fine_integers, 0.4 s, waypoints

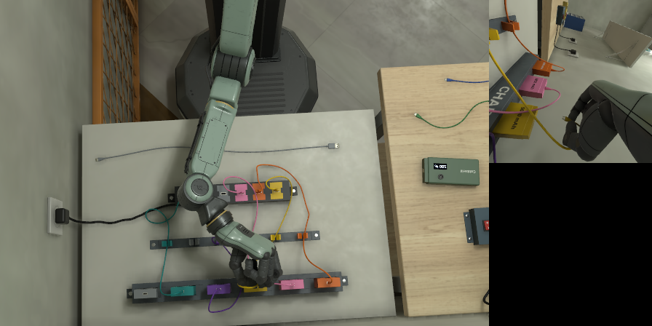R 797 -29 1018, 94 2 -33, 8 95 30, 0, tips 21 47 129, 25 65 130, 8 54 76, -14 52 68. Base. Camera 756 -61 2269, -20 2 -98, 6 100 0
79682,-2871,101834,2893,18907,2336,0,2148,4706,12855,2492,6450,13042,840,5371,7586,-1358,5167,6784,0,0,0

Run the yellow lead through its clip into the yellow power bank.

80056,-3033,101349,1377,18633,1581,0,2350,5580,12449,2675,5760,12666,839,5310,7646,-1355,5128,6803,12,0,2
